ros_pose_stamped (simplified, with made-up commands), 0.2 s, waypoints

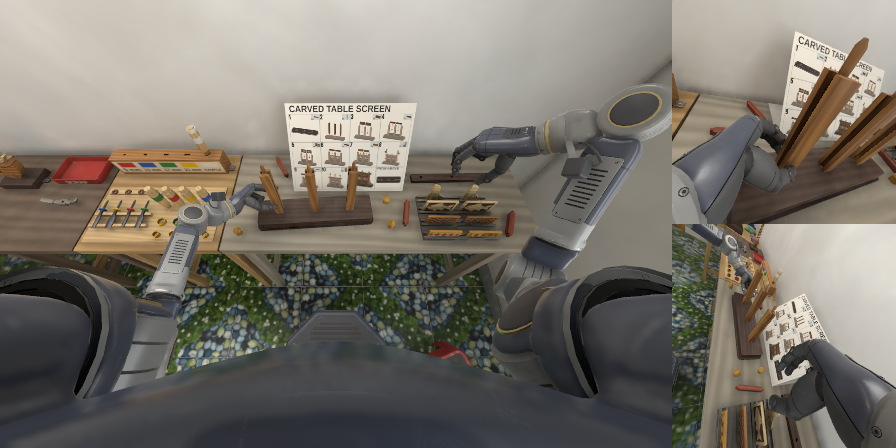R 442 -308 308, 5 7 -100, 56 82 8, 38, tips 15 20 124, 24 73 125, 7 74 126, -10 41 66, -22 39 59. L 506 201 99, 6 -82 -56, -100 -7 -1, 21, tips 15 -29 124, 23 -65 125, 6 -65 125, -10 -43 56, -22 -42 51. Base. Head 0 62. Camera 98 0 714, 47 0 -88, 0 -100 0
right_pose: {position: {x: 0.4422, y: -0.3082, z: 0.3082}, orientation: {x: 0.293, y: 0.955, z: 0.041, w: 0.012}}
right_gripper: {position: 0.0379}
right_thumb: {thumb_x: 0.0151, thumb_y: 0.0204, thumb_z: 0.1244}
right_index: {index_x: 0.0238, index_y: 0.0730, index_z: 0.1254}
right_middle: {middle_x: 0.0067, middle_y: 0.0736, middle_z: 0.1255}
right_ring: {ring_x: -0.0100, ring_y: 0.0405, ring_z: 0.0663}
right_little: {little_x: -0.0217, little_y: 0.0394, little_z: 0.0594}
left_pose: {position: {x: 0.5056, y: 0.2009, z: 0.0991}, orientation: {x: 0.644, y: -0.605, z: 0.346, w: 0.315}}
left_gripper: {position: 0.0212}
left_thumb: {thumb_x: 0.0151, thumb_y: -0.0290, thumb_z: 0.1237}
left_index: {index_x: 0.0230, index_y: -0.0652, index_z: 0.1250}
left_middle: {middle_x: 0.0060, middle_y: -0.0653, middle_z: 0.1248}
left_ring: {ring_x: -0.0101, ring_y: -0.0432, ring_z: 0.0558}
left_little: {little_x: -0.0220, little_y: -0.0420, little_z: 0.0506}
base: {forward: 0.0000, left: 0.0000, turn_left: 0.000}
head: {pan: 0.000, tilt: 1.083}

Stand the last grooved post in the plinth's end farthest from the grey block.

right_pose: {position: {x: 0.4421, y: -0.3083, z: 0.3082}, orientation: {x: 0.293, y: 0.955, z: 0.041, w: 0.012}}
right_gripper: {position: 0.0382}
right_thumb: {thumb_x: 0.0153, thumb_y: 0.0205, thumb_z: 0.1244}
right_index: {index_x: 0.0237, index_y: 0.0728, index_z: 0.1254}
right_middle: {middle_x: 0.0067, middle_y: 0.0737, middle_z: 0.1255}
right_ring: {ring_x: -0.0100, ring_y: 0.0405, ring_z: 0.0665}
right_little: {little_x: -0.0215, little_y: 0.0394, little_z: 0.0595}
left_pose: {position: {x: 0.5056, y: 0.2009, z: 0.0914}, orientation: {x: 0.644, y: -0.605, z: 0.345, w: 0.315}}
left_gripper: {position: 0.0063}
left_thumb: {thumb_x: 0.0170, thumb_y: -0.0436, thumb_z: 0.1193}
left_index: {index_x: 0.0222, index_y: -0.0577, index_z: 0.1229}
left_middle: {middle_x: 0.0063, middle_y: -0.0577, middle_z: 0.1217}
left_ring: {ring_x: -0.0104, ring_y: -0.0425, ring_z: 0.0560}
left_little: {little_x: -0.0215, little_y: -0.0416, little_z: 0.0509}
base: {forward: -0.0001, left: -0.0001, turn_left: 0.000}
